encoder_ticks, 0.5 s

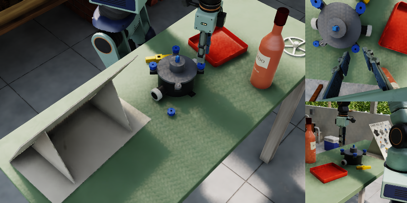R joints 50 27 16 102 -9 52 151, 416 -299 148, 0 -1 -100, 2 100 -1, 39. Torso joints 430. Camera 590 -1219 992, -23 60 -77, 93 36 0
2621,2353,2232,3206,1940,2643,3770,39,430

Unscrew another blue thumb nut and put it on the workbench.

2621,2362,2230,3211,1938,2629,3768,39,430
